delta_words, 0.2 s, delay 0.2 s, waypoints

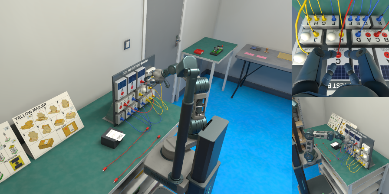R 60 888 1635, -64 63 45, -77 -55 -33, 40, tips 0 -29 158, 29 0 158, 0 30 158, -30 0 158. Base. Camera 1214, 2 53 85, 100 -4 0

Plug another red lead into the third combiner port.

R left 2 up 1 near 45 tipnear 5 ccw 4 tipright 8 close 1t500500499i500500500m500500500r500500500 B500500499
